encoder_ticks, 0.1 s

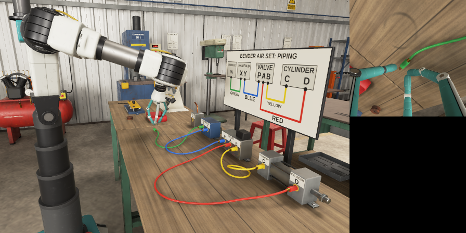R joints 70 31 -85 87 -95 68 50, 516 33 58, -2 33 -94, -100 -6 0, 18, tips 0 -34 199, 5 2 199, -5 3 199. Torso joints 423. Camera -57 -1014 419, 54 80 -27, 83 -56 0
2844,2399,1079,3035,963,2823,2614,18,0,-34,199,5,2,199,-5,3,199,423

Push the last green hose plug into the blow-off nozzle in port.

2818,2394,1066,3027,930,2790,2635,0,0,-30,199,3,1,199,-2,2,199,423
